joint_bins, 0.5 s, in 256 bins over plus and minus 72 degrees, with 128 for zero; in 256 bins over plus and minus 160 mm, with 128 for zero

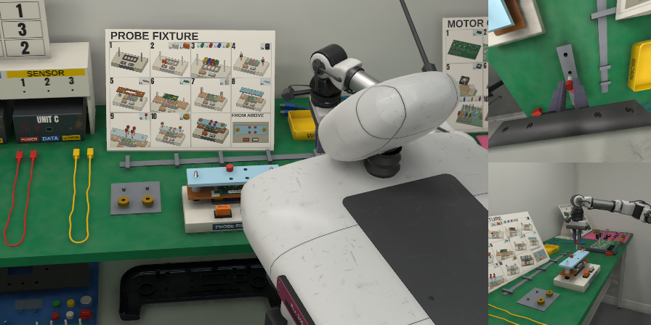R joints 71 103 -82 92 -76 98 -52, 730 -210 104, 0 0 -100, 97 -26 0, 15. Torso joints 505. Camera -642 568 1205, 74 -32 -60, -37 -93 3

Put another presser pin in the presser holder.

128 126 126 130 126 126 128 26 128
